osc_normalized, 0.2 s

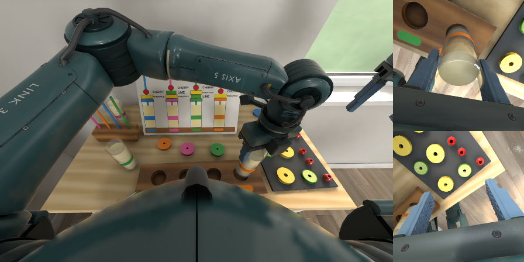R 338 -413 269, -1 0 -100, -43 -90 0, 72. L 287 -156 153, 0 0 -100, 26 -97 0, 53. Base. Head 0 50. Camera 106 0 471, 64 0 -77, 0 -100 0

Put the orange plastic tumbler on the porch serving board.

[0.000, 0.000, 0.000, 0.000, 0.000, 0.000, -0.31, -0.008, 0.010, -0.085, 0.000, 0.000, 0.000, 0.21, 0.000, 0.000, 0.000, 0.000, 0.000]
